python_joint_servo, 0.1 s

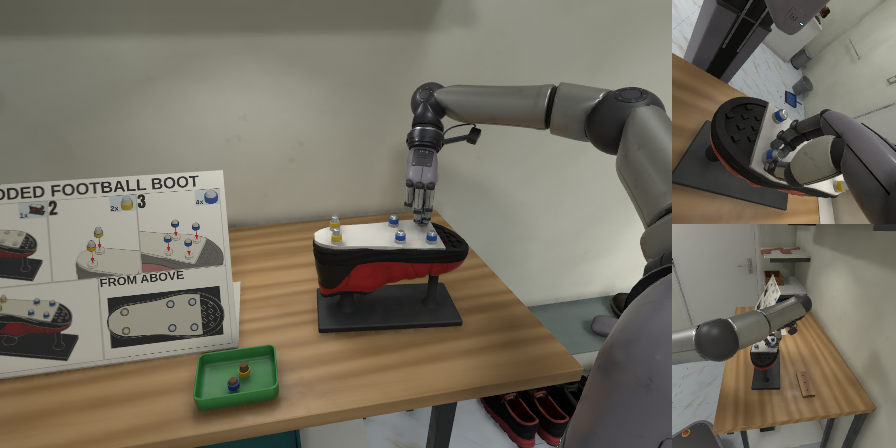R joints 124 54 51 73 -33 -97 -107, 464 -262 184, 0 0 -100, -50 87 0, 11, tips 12 28 104, 20 52 105, 5 52 105, -8 34 52. Torso joints 710. Base. Camera 101 304 510, 64 -61 -47, -70 -72 0
arm.servo_j([2.169, 0.943, 0.884, 1.282, -0.579, -1.701, -1.862])
arm.gripper.move(0.011)
arm.move_thumb(0.012, 0.028, 0.104)
arm.move_index(0.020, 0.052, 0.105)
arm.move_middle(0.005, 0.052, 0.105)
arm.move_ring(-0.008, 0.034, 0.052)
torso.move(0.710)
base.move(0.000, 0.000, 0.000)

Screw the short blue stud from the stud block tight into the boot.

arm.servo_j([2.267, 1.063, 0.830, 1.420, -0.592, -1.494, -1.558])
arm.gripper.move(0.000)
arm.move_thumb(0.013, 0.037, 0.102)
arm.move_index(0.019, 0.048, 0.104)
arm.move_middle(0.005, 0.048, 0.104)
arm.move_ring(-0.008, 0.034, 0.050)
